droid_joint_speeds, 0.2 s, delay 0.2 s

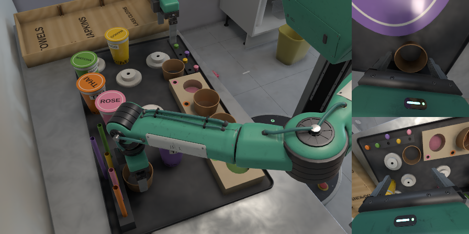R joints 84 55 -83 121 -92 93 -115, 493 -244 957, 0 0 -100, 0 100 0, 110. L joints 78 22 -94 65 83 -78 44, 720 146 804, 0 1 -100, -1 100 1, 96. Torso joints 610. Camera 764 569 1516, -22 -61 -76, -94 35 -1

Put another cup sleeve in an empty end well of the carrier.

[0.00, 0.00, 0.00, 0.00, 0.00, 0.00, 0.00, 0.00, -0.01, 0.02, 0.00, 0.03, -0.03, 0.04, 0.02, 0.18, 0.000]
